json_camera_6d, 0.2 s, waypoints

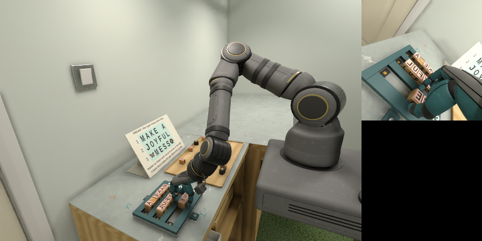R 5 248 581, 7 94 32, -86 -11 51, 18, tips 13 18 104, 13 61 105, 6 37 59. Base. Camera 452, -7 -95 -31
{"arm": {"position": [0.005, 0.248, 0.581], "rotation": [-0.511, 0.314, -0.800, -0.856, -0.107, 0.505], "gripper": 0.018, "thumb": [0.013, 0.018, 0.104], "index": [0.013, 0.061, 0.105], "middle": [0.006, 0.037, 0.059]}, "base": [0.000, 0.000, 0.000]}

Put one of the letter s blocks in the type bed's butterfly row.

{"arm": {"position": [0.004, 0.232, 0.578], "rotation": [-0.512, 0.313, -0.800, -0.856, -0.103, 0.507], "gripper": 0.019, "thumb": [0.013, 0.018, 0.104], "index": [0.013, 0.061, 0.105], "middle": [0.005, 0.036, 0.061]}, "base": [0.000, 0.000, 0.001]}
